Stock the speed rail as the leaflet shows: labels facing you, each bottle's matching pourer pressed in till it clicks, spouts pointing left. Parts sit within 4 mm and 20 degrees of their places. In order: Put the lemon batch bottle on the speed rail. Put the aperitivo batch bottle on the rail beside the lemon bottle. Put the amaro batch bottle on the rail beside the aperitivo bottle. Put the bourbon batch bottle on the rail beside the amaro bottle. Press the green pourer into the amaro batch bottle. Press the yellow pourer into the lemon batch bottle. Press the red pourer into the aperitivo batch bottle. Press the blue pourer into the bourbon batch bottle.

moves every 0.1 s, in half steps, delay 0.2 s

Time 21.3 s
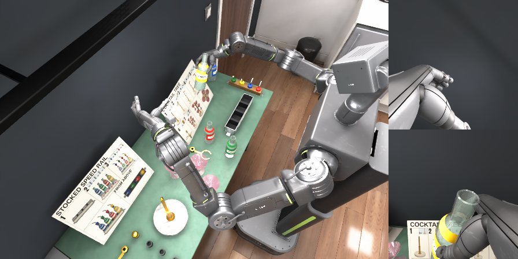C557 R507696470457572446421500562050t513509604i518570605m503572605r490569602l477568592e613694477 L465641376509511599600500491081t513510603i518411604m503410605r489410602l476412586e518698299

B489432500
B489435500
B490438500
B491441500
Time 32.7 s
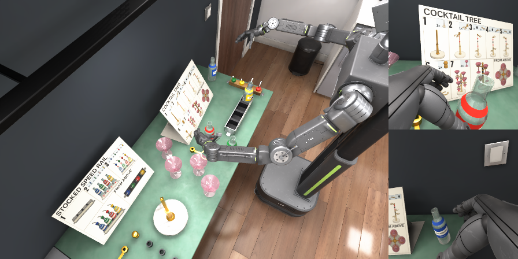C557 R570732561451564441423500563081t513489603i518588605m503590605r490590602l477585587e679705544 L509765419533564569590500456081t513510603i518411604m503410605r489410602l476412586e587722367

hold
hold
hold
L502498500
hold
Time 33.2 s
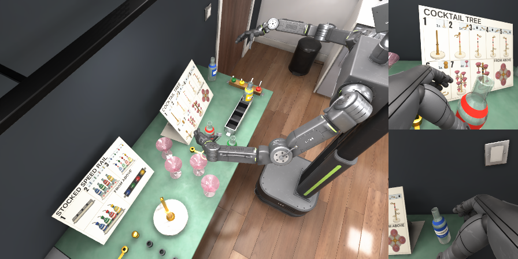C557 R570732561451564441423500563081t513489603i518588605m503590605r490590602l477585587e680704544 L509765419533564569590500456081t513510603i518411604m503410605r489410602l476412586e587722367

hold
L508508508t500496501i500505501m500505500r500505500l500503502
L515518521
R502498498 L522532535i500505501m500505500r500505500l500503502
L526542545t500494500i500505500m500505500r500505500l500504502
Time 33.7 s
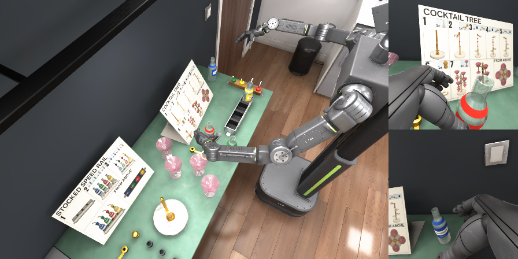C557 R570732561451564441423500563081t513489603i518588605m503590605r490590602l477585587e680704544 L510766420533564569590500457080t513507604i518415605m503414605r490414602l476414587e588723368

L526540541t500494500i500505500m500505500r500505500l500504502
L522534535i500504500m500505500r500505500
L515520521t500495500i500504500m500505500r500505500l500503501
Lt500494500i500504500m500505500r500505500l500503501
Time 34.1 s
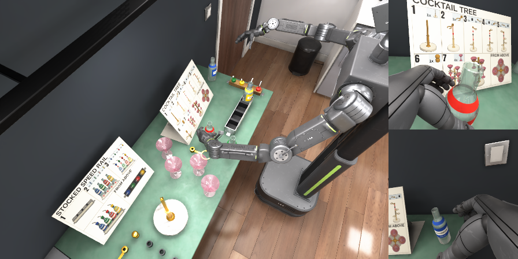C557 R570732561451564441423500563081t513489603i518588605m503590605r490590602l477585587e680704544 L513773426533564569590500456068t513501604i518421605m503420605r490419602l476418589e590726371

Lt500494500i500504500m500505500r500505500
Lt500494500i500504500m500505500r500505500l500505502
Lt500495500i500504500m500505500r500505500l501510502
Lt500495500i500504500m500505500r500505500
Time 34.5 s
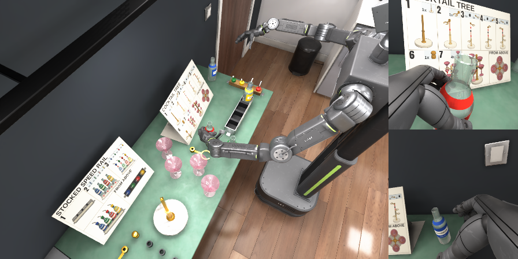C557 R570732561451564441423500563081t513489603i518588605m503590605r490590602l477585587e680704544 L514774428533564569590500456058t513496604i518425605m503425605r490425602l476421590e590727372

Lt499500500i500504500m499500500r500505500
Li500505500r500505500l500503500
Lt500496500i500501500m500501500r500501500l500501500
Lt501486500i500504500m501504500r500501500
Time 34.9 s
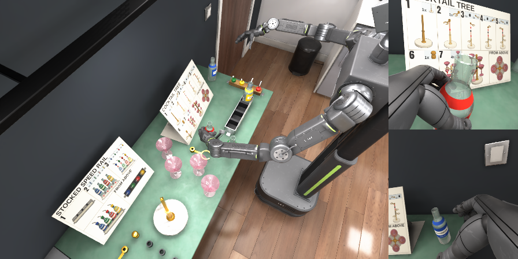C557 R570732561451564441423500563081t513489603i518588605m503590605r490590602l477585587e680704544 L514774428533564569590500456054t513495604i518429605m503427605r490430602l477431592e590727372

Lt501477497i500507499m501506499r500502500
Lt501476497i500510499m500506499
Li500511499m500508499
Li500512499l500501500
